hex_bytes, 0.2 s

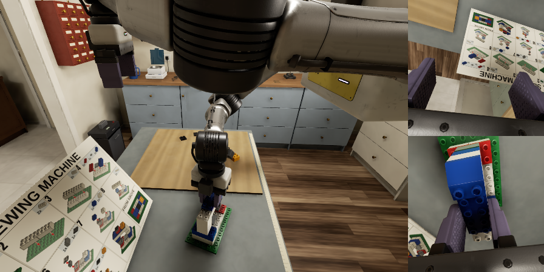R 18 429 393, 0 100 0, 92 0 -39, 31. L -192 107 461, 0 100 0, 3 0 -100, 94. Base. Camera 549, 0 50 87, 100 0 0

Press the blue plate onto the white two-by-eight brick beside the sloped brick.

7F47FA83B800800800FFF800800800800800800000800800800
